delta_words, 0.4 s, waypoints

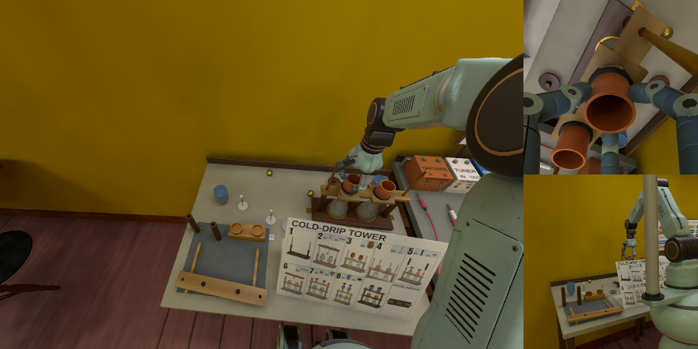R 294 556 408, 1 100 -1, 9 1 100, 41, tips 0 -29 146, 23 14 146, -26 14 146. Base. Head 6 52. Camera 1516, 0 79 61, 100 0 0

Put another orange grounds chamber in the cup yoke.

R right 1 down 16 near 1 tipaway 1 close 15t500513495i484490493m517490493 B500500500
